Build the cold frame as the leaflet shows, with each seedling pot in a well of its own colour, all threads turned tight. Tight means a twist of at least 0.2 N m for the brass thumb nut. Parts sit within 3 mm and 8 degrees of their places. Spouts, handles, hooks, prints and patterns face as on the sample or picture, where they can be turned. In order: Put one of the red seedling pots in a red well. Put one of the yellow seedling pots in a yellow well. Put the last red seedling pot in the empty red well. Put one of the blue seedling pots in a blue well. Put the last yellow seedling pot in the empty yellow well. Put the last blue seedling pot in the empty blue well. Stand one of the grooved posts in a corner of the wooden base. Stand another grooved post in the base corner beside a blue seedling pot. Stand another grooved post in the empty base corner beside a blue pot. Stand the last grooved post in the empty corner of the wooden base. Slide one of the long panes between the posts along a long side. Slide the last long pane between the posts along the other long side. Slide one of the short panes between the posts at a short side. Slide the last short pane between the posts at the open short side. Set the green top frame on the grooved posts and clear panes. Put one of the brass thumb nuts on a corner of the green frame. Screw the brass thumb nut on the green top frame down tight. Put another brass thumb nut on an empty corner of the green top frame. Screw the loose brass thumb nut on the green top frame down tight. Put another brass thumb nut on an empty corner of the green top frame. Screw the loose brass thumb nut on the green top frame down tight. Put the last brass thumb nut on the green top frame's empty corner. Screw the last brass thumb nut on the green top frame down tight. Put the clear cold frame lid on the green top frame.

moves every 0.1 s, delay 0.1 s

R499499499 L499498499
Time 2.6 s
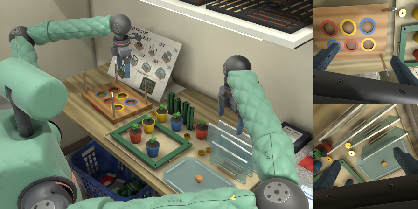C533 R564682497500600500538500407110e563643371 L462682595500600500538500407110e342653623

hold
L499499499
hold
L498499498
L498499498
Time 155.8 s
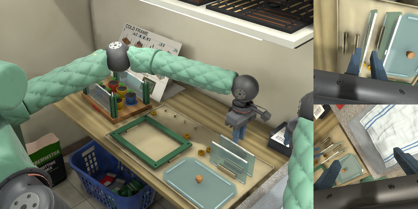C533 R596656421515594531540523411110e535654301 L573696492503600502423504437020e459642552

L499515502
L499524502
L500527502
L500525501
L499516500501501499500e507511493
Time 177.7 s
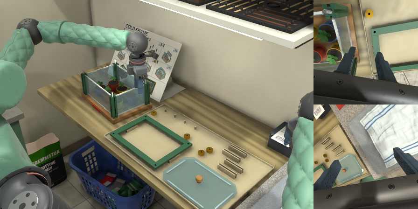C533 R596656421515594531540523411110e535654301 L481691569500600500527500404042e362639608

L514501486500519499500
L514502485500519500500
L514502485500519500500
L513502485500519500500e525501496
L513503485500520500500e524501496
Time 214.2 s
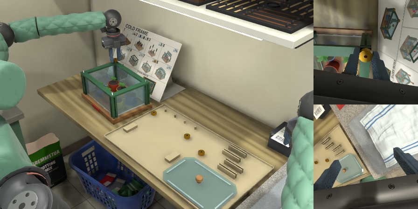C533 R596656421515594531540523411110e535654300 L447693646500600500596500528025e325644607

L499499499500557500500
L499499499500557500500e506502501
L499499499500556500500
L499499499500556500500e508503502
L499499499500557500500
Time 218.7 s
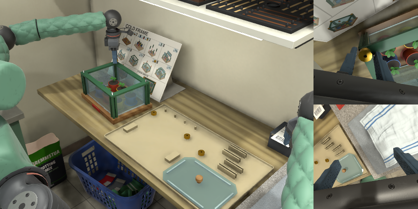C533 R596655421515594531540523411110e535654301 L447693646500600500526500404035e326646607

L499499499500444500500
L499498499500442500500
L499499499500442500500e507499501
L498499500500444500500
L499498500500443500500e507494500
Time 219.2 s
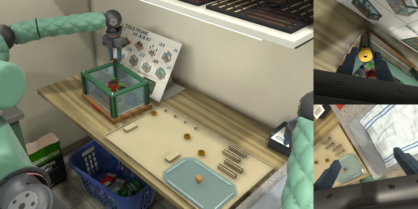C533 R596655421515594531540523411110e535654301 L447693645500600500596500472035e326644607

L499499500500443500500
L499498500500444500500
L498499500500443500500e507498501
L498499500500443500500
L499499499501443500500e507494500
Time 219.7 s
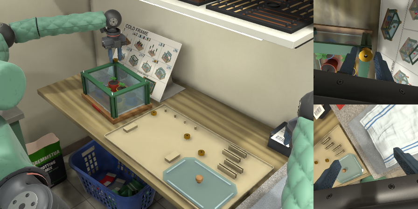C533 R596655421515594531540523411110e535654301 L447693646500600499566500575035e326643606

L499499499500444500500
L499498499500449500500
L498499500500469500500
L499499500500488500500
hold
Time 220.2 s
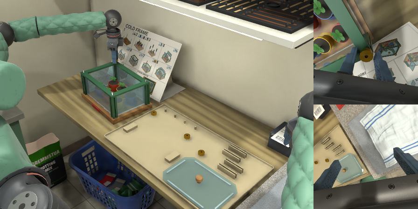C533 R596656421515594531540523411110e535654301 L447693645500600500503500600035e326642606

hold
L499499500500500500464
hold
hold
hold
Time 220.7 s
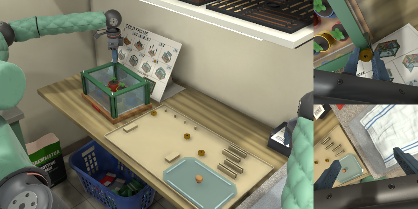C533 R596656421515594531540523411110e535654301 L447693646500600500502500600026e326642606

L498499499500505500500
L498499499500525500500e507499501
L498499499500546499500
L498499499500555499500e507503502
L498499499500557500500
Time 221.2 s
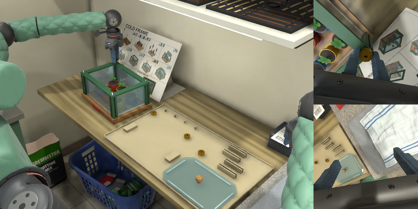C533 R596656421515594531540523411110e535654300 L447693646500600500553500585025e325642606

L499499499500557500500e509502502
L499499499500557500500
L499499500500558500500e508504502
L499499500500558500500
L499499500500557500500e508503502
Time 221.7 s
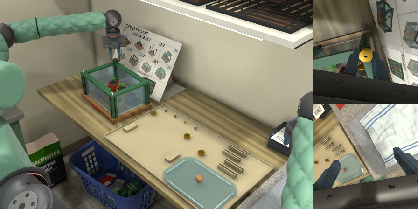C533 R596655421515594531540523411110e535655301 L447693645500600500600500497025e326644607

L499499500500556500500
L499499500500557500500e506501501
L499499500499557500500
L499499499499557500500e506502501
L499499499500557499500
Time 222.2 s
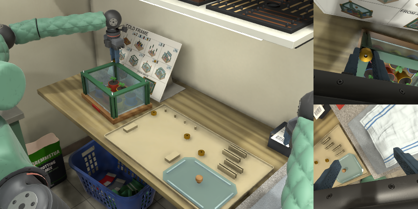C533 R596656421515594531540523411110e535655301 L446693646499600500550500413025e326645607

L499499499500557499500
L499499499500557500500e508503502
L499499499500557500500
L500499499500558500500e509502502
L499499499499556500500
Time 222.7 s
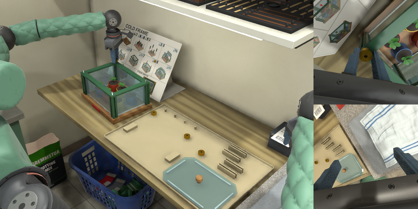C533 R596655421515594531540523411110e535655301 L446693646500600500451500413025e325647607

L499499499499556500500e506501501
L499499499500556500500
L499499499500557500500
L499499499500558500500e506502501
L499499498499558500500
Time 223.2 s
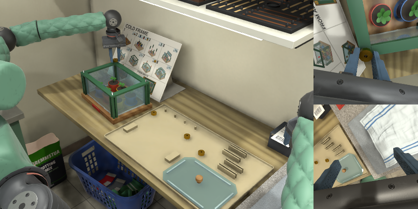C533 R596656421515594531540523411110e535655301 L447693646500600500400500497025e326648607

L499499498499556500500
L499499498500556500500e508503502
L499499498500558500500
L499499499500551500500e506501501
L499499499499532500500
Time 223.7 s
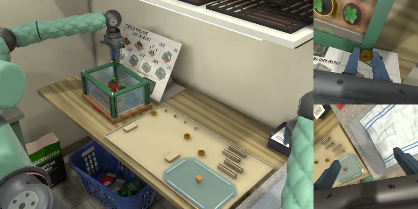C533 R596655421515594531540523411110e535654300 L447693646500600500444500583025e326649608

L498499499499511500500
hold
hold
L499499499500500500510
hold
hold
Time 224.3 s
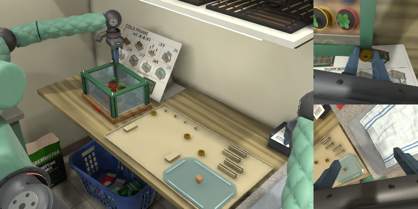C533 R596655421515594531540523411110e535655301 L447693646500600500453500588026e326649608

hold
L499499499500494500500
L499499500500475500500
L498498500500456500500e507498501
L498498500500446500500
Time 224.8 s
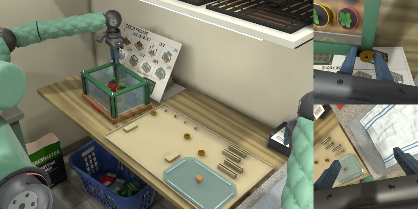C533 R596656421515594531540523411110e535654301 L447693646500600500434500575035e326649608

L499498499500444500500e507498501
L499499499500444500500
L499499500500443500500e505497500
L499499500500444500500
L499498500500444500500e508497501
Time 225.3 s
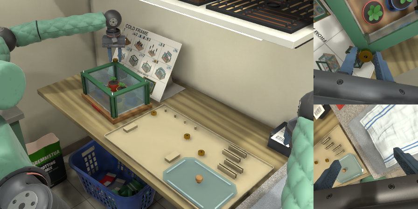C533 R596656421515594531540523411110e535655301 L446693645500600499401500484035e326648607

L499498499500445500500
L499499500500445500500e507498501
L499500500500445500500
L499499500500444500500e508497501
L498499499500444501500
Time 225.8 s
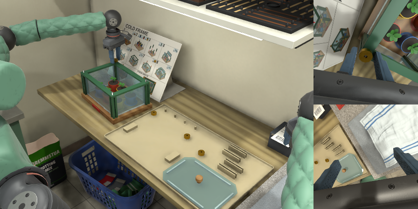C533 R596655421515594531540523411110e535654301 L447693646500600500460500408035e326647607

L499498499500444500500e508496501
L499498500500444500500
L499498500500445500500e508497501
L498499500500445500500
L499499499500445500500e506495500
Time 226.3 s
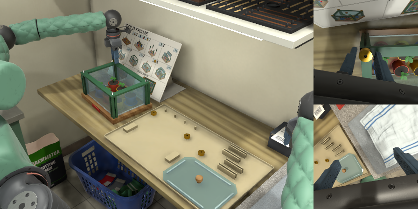C533 R596656421515594531540523411110e535654301 L447693646500600500557500418035e326645607

L499500499500445500500
L499498499500445500500
L498498500500445500500e507498501
L498499500500444500500
L499499500500445500500e509496501
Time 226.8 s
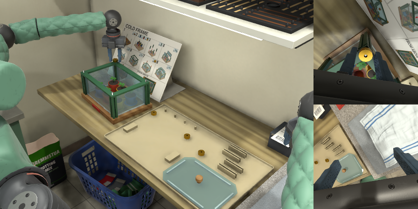C533 R596655421515594531540523411110e535654301 L447693645500600500600500503035e325644607

L499499500500444500500
L499498500500444500500e506496500
L499499500500449500500
L499498500500469500500
hold
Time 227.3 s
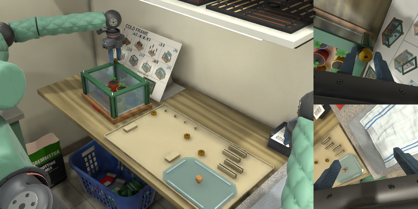C533 R596656421515594531540523411110e535655301 L447693646500600500555500583035e326642606

hold
L499499499500500500464
hold
hold
hold
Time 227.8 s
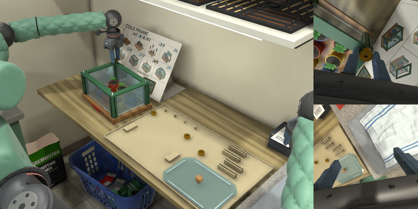C533 R596656421515594531540523411110e535655301 L447693645500600500552500585026e326642606

hold
L498499500500514500500
L498499500500536500500e506501501
L498499500500551500500
L499499500500556499500e508502502
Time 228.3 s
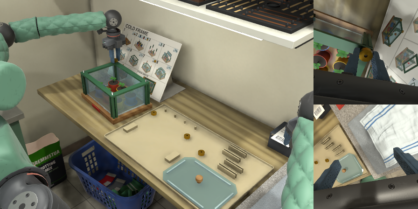C533 R596656421515594531540523411110e535655301 L447693645500600500588500547026e326643606

L499499500500556499500
L499499500500555499500
L499499500500555500500e508504502
L499499500500556500500
L499499500500555499500e506500501
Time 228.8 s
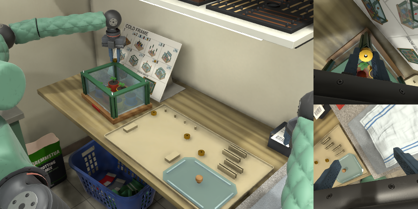C533 R596655421515594531540523411110e535654301 L446693645500600500591500459026e326645607

L499499500500556499500
L499499500500552500500
L500499500500546500500e508504502
L500499499500541500500
L500499499500541499500e506500501
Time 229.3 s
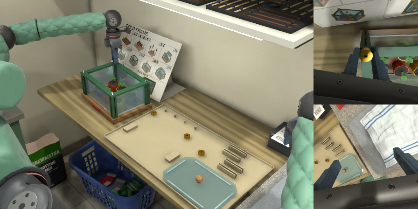C533 R596655421515594531540523411110e535654301 L446693646500600500526500403025e326646607

L500499499500540499500
L500499499500540499500
L500499499500541500500e506502501
L500499499500541500500
L500499499500541500500
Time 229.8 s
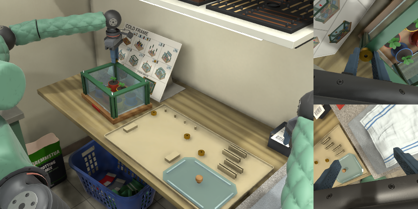C533 R596656421515594531540523411110e535655301 L447693646500600500448500414025e326647607

L499499499500540500500e505502501
L498499499500540500500
L498499500500540499500
L499499500500541499500e508502502
L499499500500541500500
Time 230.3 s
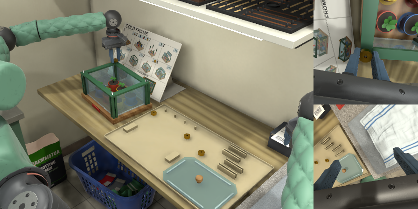C533 R596655421515594531540523411110e535654301 L447693645500600500407500463024e325648607

L499499500500497500500
hold
hold
hold
hold
L499499499500502500500
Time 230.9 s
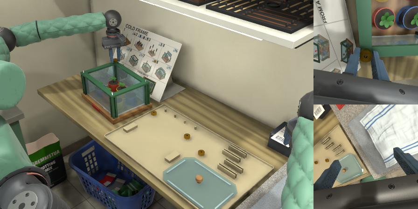C533 R596656421515594531540523411110e535654301 L447693645500600500408500461024e326649607

L499499499500505500500
L499499499500505500500
hold
hold
L499499500500502500518
hold
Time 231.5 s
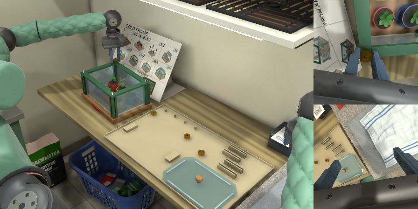C533 R596655421515594531540523411110e535654301 L447693645500600500406500465024e326649607

hold
hold
L498497499
L498489499
L499481499
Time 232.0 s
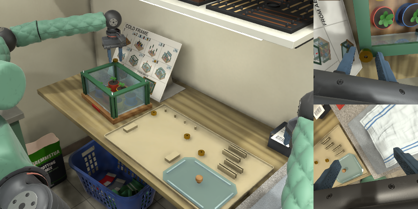C533 R596656421515594531540523411110e535654301 L446692645500600500406500466042e326648607

L504477493500499499500e510490500
L510479484
L519484472500497500500
L526491462500494500500
L530496456500490500500e528492502
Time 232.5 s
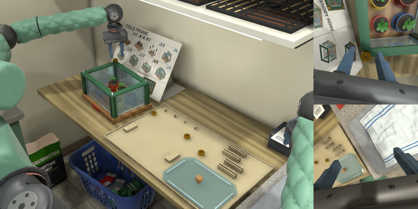C533 R596655421515594531540523411110e535654301 L453683637500600500407500463042e331644608

L530498454500486500500e529490501
L530499454500483500500e531492501
L530500454500482500500e533494501
L530501454499482500500e536495501
L530502454499482500500e537495500
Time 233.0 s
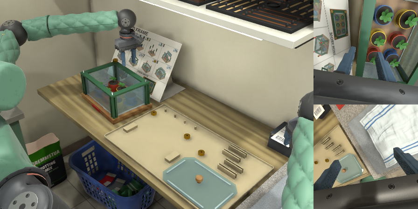C533 R596656421515594531540523411110e535654301 L469683613500600501421500439042e345640608

L530503456500482500500e537493498
L530502455500482499500e538493497
L530501455500481499500e540493496
L530501454499481500500e541493495
L529502455499482500500e543493493
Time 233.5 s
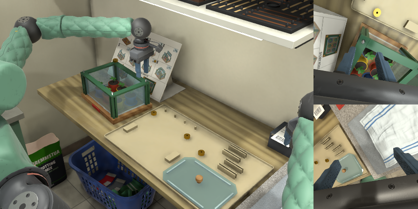C533 R596656421515594531540523411110e535654301 L486685590500600501446501416042e363635607

L530502455500482500500e545492491
L530502456500482499500e545493490
L530502454500481499500e547494488
L529502456499482500500e545495487
L530502455499482500500e548495484
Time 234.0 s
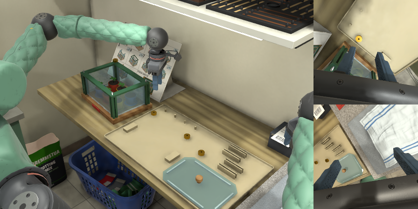C533 R596656421515594531540523411110e535654301 L503687566500600500476500403042e384630601

L530502455500482499500e549495482
L529502455500482499500e547495481
L529501455500481500500e548494478
L530502455500481500500e549496476
L530504455500482499500e547499475
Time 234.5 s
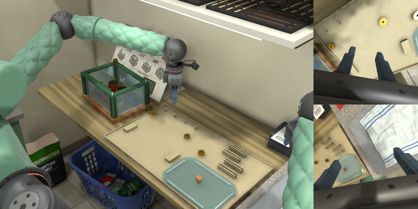C533 R596656421515594531540523411110e535654301 L520689542499600500510500401042e406625592

L530507456500483499500e547502474
L529512457500485499500e546504473
L528517457499487499500e546507472
L525524461499490500500e543513474
L522531466500494500500e540519476
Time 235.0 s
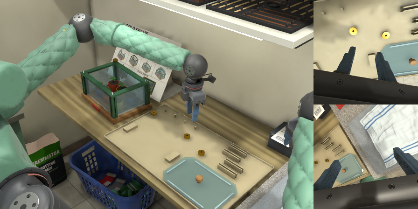C533 R596656421515594531540523411110e535654301 L538697518500600500539500408042e428626579

L516538475500497499500e533524482
L511540483e525525487
L505532492
L501523496
L499511499
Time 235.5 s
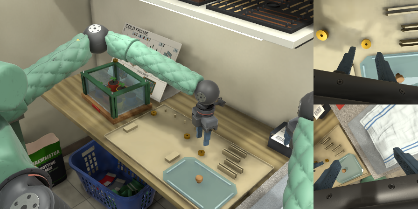C533 R596656421515594531540523411110e536654301 L544714510500600500541500409042e437635574

hold
L498498500
hold
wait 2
L499498501
L498498501
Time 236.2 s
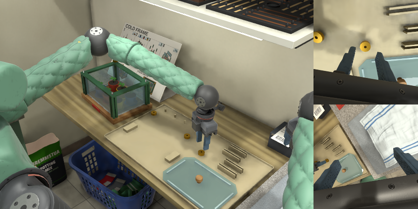C533 R596656421515594531540523411110e536654301 L544716509500600500541500409042e437635574

hold
hold
hold
L498505500500499500500
L498512499
L498519499500499501500
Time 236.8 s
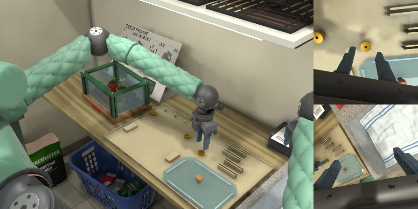C533 R596656421515594531540523411110e536654301 L544718510500600500542500409042e437637575

L498522500e510514495
L498519501
L498513500
hold
L499501500
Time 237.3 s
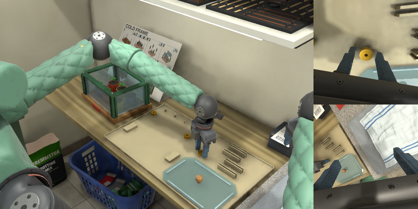C533 R596656421515594531540523411110e536654301 L544728509499600500542500409042e439641574

hold
hold
L499498500500500499460
L498498500500500499460
L498498500500500500460
L498498500500500500468
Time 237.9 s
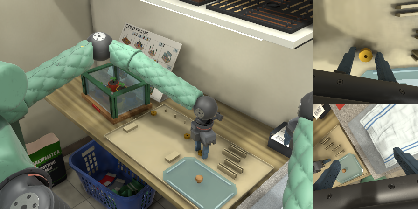C533 R596656421515594531540523411110e536654301 L544728509500600500542500409025e439641575

L499498500
hold
L499497500
L498489501
L497478502
L492464506e495486501
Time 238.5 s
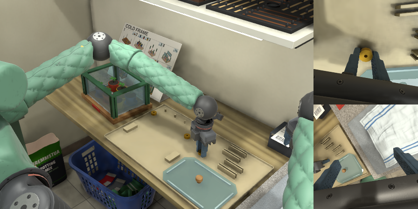C533 R596656421515594531540523411110e536654301 L544724510500600500542500409025e438639575

L486456510500499500500e489480504
L477453518500497500500e479479511
L470459524500496500500e473484516
L464466530500492500500e467487520
L461473532500488501500e464487520
